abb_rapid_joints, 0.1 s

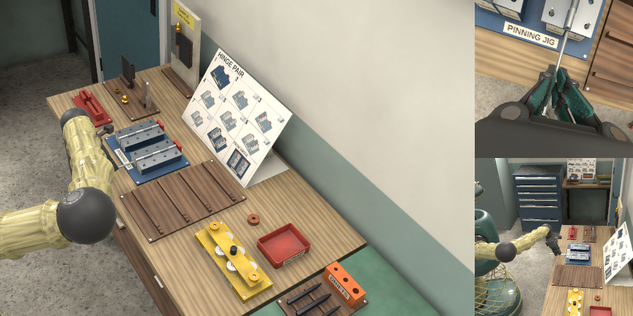R joints 131 48 52 123 -90 -69 -96, 677 -218 49, 32 -9 -94, -26 -97 1, 5. Torso joints 438. Base. Camera 19 -1196 1216, 59 43 -69, 65 -75 9
MoveAbsJ [131.3,48.2,51.7,123.1,-90.3,-69.4,-95.6], vmax, fine, tool0;
g_MoveTo 4.9;
Set_torso [437.8];
Set_base [0.0,0.0,0.0];

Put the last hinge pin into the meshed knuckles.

MoveAbsJ [131.0,48.1,51.8,122.1,-89.7,-69.1,-96.5], vmax, fine, tool0;
g_MoveTo 0.1;
